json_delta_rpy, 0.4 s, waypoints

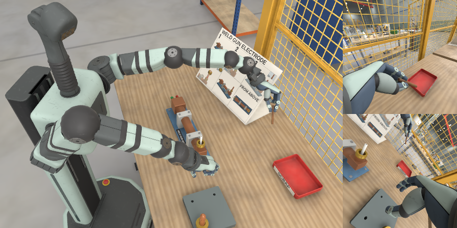R 547 -99 1032, -1 1 -100, 87 50 0, 50, tips 13 8 104, 20 70 105, 6 70 105, -8 34 55. L 770 223 1072, 17 -68 -71, -97 -25 1, 0, tips 12 -33 105, 21 -46 106, 5 -41 105, -8 -35 52. Base. Camera 580 -648 1909, -17 66 -73, 97 23 -2

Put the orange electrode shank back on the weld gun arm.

{"right": {"position": {"x": 20.9, "y": -105.7, "z": -41.8}, "rotation": {"roll": -0.8, "pitch": -0.2, "yaw": 0.1}, "thumb": {"thumb_x": 0.1, "thumb_y": 0.0, "thumb_z": 0.0}, "index": {"index_x": 0.0, "index_y": 0.2, "index_z": 0.0}, "ring": {"ring_x": 0.0, "ring_y": 0.0, "ring_z": -0.3}}, "left": {"position": {"x": 0.4, "y": -1.0, "z": 0.0}, "thumb": {"thumb_x": 2.2, "thumb_y": -5.2, "thumb_z": -1.5}, "index": {"index_x": -1.4, "index_y": 4.9, "index_z": -1.6}, "middle": {"middle_x": -0.1, "middle_y": 0.8, "middle_z": -0.4}, "ring": {"ring_x": 0.0, "ring_y": 0.5, "ring_z": 0.3}}, "base": {"forward": -0.1, "left": -0.1, "turn_left": 0.0}}
